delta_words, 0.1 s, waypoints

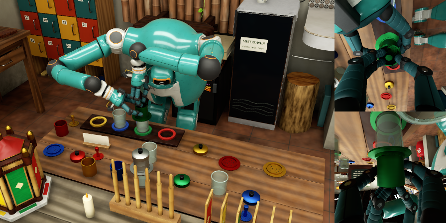R -135 837 1316, 84 54 -4, 5 0 100, 48, tips 0 -32 145, 12 33 146, -12 32 146. L -130 794 1320, -1 100 0, 51 0 86, 18, tips 0 18 146, 12 -17 147, -12 -17 147. Base. Camera 1723, -1 54 84, 100 2 0

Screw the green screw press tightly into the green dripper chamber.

R right 0 tipaway 0 close 14t500531489i500476493m500475493 L left 2 ccw 27 open 1t500501500i500500500m500500500 B500500500
